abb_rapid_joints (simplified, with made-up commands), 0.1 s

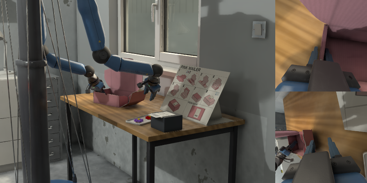R joints 29 7 72 42 -80 -33, 492 -279 847, 36 56 -75, 4 -81 -59, 45. L joints -24 -6 78 -26 -43 39, 471 110 788, 58 7 -81, 3 -100 -6, 24. Torso joints 803. Base. Camera -1270 -1868 1312, 71 68 -18, 69 -72 0
T_ROB_R: MoveAbsJ [29.4,6.7,72.1,42.5,-79.5,-32.9], v10, fine, tool0;
T_ROB_R: g_MoveTo 44.8;
T_ROB_L: MoveAbsJ [-24.4,-5.8,77.7,-25.8,-43.5,39.5], v10, fine, tool0;
T_ROB_L: g_MoveTo 23.9;
Set_torso [802.8];
Set_base [0.0,0.0,0.0];

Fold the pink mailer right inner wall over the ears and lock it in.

T_ROB_R: MoveAbsJ [30.2,8.4,65.5,45.8,-77.0,-36.5], v300, fine, tool0;
T_ROB_L: MoveAbsJ [-24.6,-4.9,73.3,-31.6,-39.5,45.5], v300, fine, tool0;
Set_torso [801.7];
